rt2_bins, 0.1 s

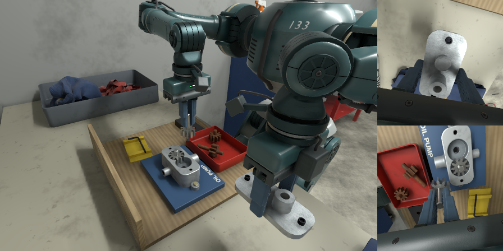R 398 -16 152, -2 -1 -100, 100 1 -2, 11. L 429 278 164, 0 1 -100, -100 -1 0, 58. Base. Camera 667 398 432, -47 -72 -51, -84 54 1

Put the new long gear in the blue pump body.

0 138 140 126 128 128 128 255 128 128 128 128 128 128 144 128 128 128
